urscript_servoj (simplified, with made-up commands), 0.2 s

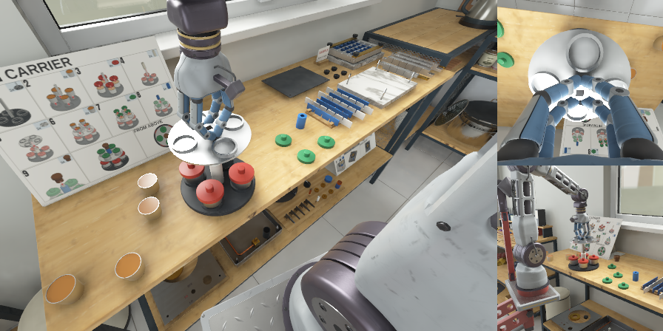R joints -14 -5 126 1 55 -98, 657 94 190, 8 4 -100, -36 93 1, 0, tips 19 -4 146, 18 7 146, -18 9 146, -18 -10 146. Torso joints 352. Base. Camera 304 159 462, 62 -26 -74, -39 -92 0
servoj([-0.2479, -0.0860, 2.1920, 0.0195, 0.9531, -1.7052])
rq_move(255)
set_thumb([0.019, -0.004, 0.146])
set_index([0.018, 0.007, 0.146])
set_middle([-0.018, 0.009, 0.146])
set_ring([-0.018, -0.010, 0.146])
set_torso([0.352])
set_base([0.000, 0.000, 0.0000])

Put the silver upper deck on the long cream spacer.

servoj([-0.2474, -0.0767, 2.2049, 0.0209, 0.9312, -1.7156])
set_thumb([0.018, 0.007, 0.140])
set_index([0.018, -0.011, 0.136])
set_middle([-0.018, -0.009, 0.137])
set_ring([-0.018, 0.010, 0.137])
set_base([0.000, 0.000, 0.0004])
